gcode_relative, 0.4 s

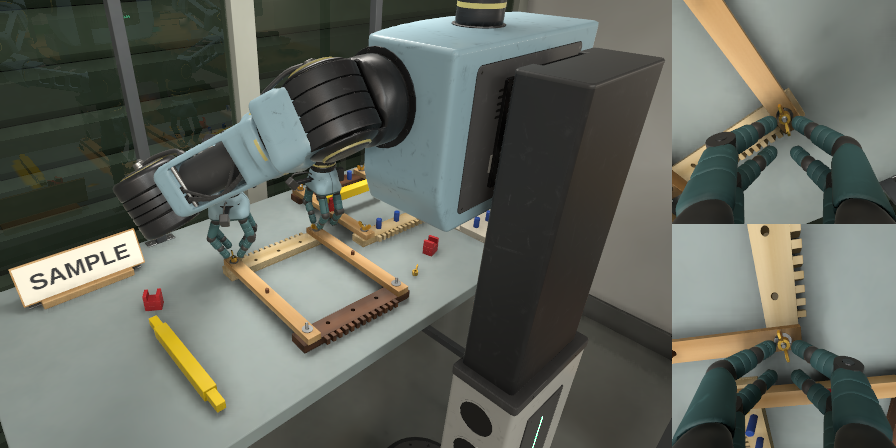R 453 -63 54, 0 0 -100, 99 -16 0, 15, tips 18 -16 131, 19 15 131, -19 16 131, -19 -15 131. L 481 163 56, 0 -1 -100, 60 80 0, 14, tips 19 16 131, 19 -15 131, -19 -15 131, -19 15 131. Base. Camera -341 589 641, 65 -57 -50, -66 -76 1

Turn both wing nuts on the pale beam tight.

T1 G91 G1 X-13.4 Y9.1 Z-0.4 A-0.1 B0.2 C-50.5 S14.7
T2 G91 G1 X-14.9 Y-7.6 Z-0.8 A0.1 B-0.3 C-50.3 S14.2
